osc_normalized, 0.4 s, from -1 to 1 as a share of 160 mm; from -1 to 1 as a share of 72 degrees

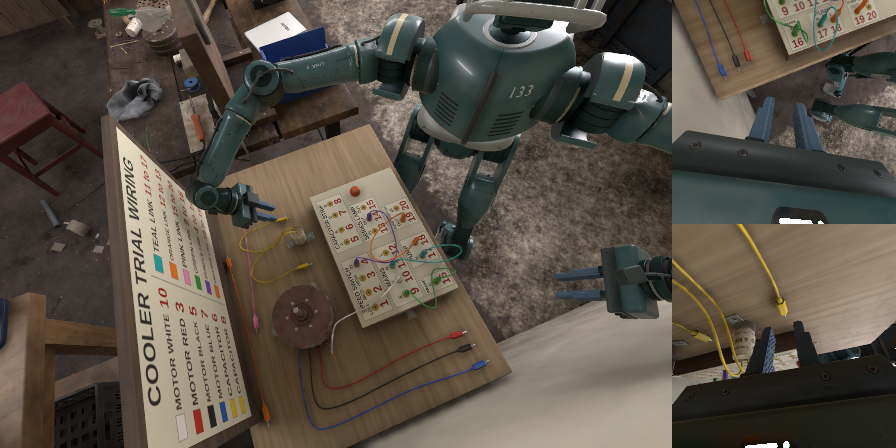R 442 -429 823, -36 46 -81, -79 -61 0, 25. L 420 262 980, 9 -51 -85, -98 -19 0, 25. Base. Camera 698 -46 1598, -35 -23 -91, -40 91 -8

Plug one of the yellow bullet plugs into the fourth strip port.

[-0.009, 0.012, -0.067, 0.015, 0.015, -0.001, 0.54, 0.000, 0.000, 0.000, 0.000, 0.000, 0.000, 0.54, 0.000, 0.000, 0.000]
